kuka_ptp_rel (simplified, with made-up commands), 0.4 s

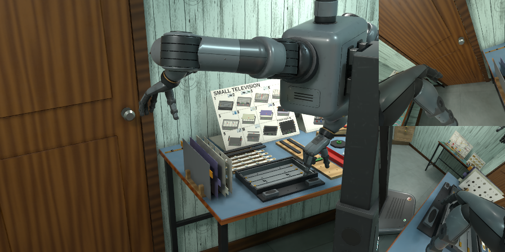R joints -54 38 -9 121 66 -42 -76, 155 -280 65, -1 -1 -100, 51 86 -1, 70, tips 17 -12 122, 29 104 124, 6 44 76, -13 40 66. L joints 83 85 -87 118 -116 54 -117, 529 199 402, 0 1 -100, -100 0 0, 96, tips 17 13 122, 29 -106 123, 6 -107 125, -18 -107 121. Torso joints 867. Base. Camera -432 1310 968, 56 -73 -39, -81 -59 -5

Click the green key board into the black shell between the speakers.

R: PTP_REL {A1 1.05, A2 2.90, A3 7.69, A4 -2.64, A5 9.82, A6 -3.01, A7 -2.66}
R: GRIP(42.3)
R: SET_thumb({thumb_x 0.2, thumb_y 19.5, thumb_z -7.1})
R: SET_index({index_x -1.6, index_y -14.3, index_z 0.6})
L: PTP_REL {A1 0.08, A2 -0.11, A3 0.04, A4 -0.07, A5 0.08, A6 0.13, A7 -0.02}
